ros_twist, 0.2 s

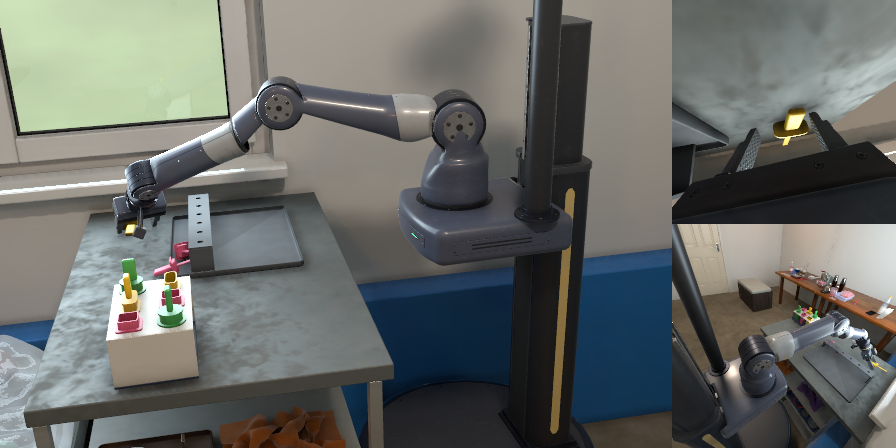R 752 -281 20, 18 -70 -70, 97 25 0, 72. Base. Camera 619 1528 683, -18 -91 -36, -98 21 -4

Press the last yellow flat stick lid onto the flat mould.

twist: {linear: {x: 0.000, y: 0.000, z: 0.000}, angular: {x: 0.00, y: 0.01, z: -0.05}}
gripper: {position: 0.032}
cmd_vel: {linear: {x: 0.000, y: 0.000}, angular: {z: 0.00}}
